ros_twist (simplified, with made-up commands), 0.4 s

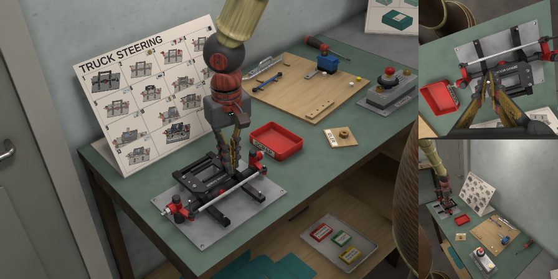R 445 341 958, 0 0 -100, 17 98 0, 8. Base. Camera -200 773 1621, 68 -40 -61, -55 -83 -7

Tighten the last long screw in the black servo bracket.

twist: {linear: {x: 0.003, y: -0.011, z: -0.001}, angular: {x: 0.00, y: 0.01, z: 1.63}}
gripper: {position: 0.008}
cmd_vel: {linear: {x: 0.000, y: 0.000}, angular: {z: 0.000}}
